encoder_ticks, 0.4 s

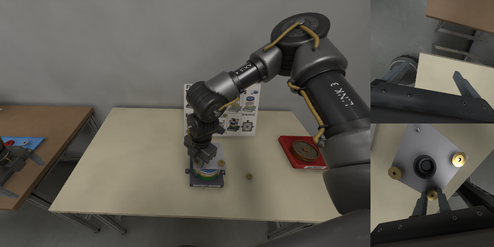R joints 109 18 -119 124 -61 3 -108, 419 -142 1016, 0 0 -100, -86 -51 0, 24. L joints 108 57 -122 96 -73 8 21, 501 470 1012, 0 0 -100, 96 -28 0, 110. Torso joints 820. Base. Camera 130 -20 1520, 70 -17 -69, -24 -97 0
3290,2248,695,3461,1351,2082,817,24,3281,2693,658,3137,1223,2140,2287,110,820,0,0,2048

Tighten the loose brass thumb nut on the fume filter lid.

3274,2257,721,3459,1324,2081,1474,13,3282,2693,658,3136,1222,2141,2286,110,819,0,0,2048
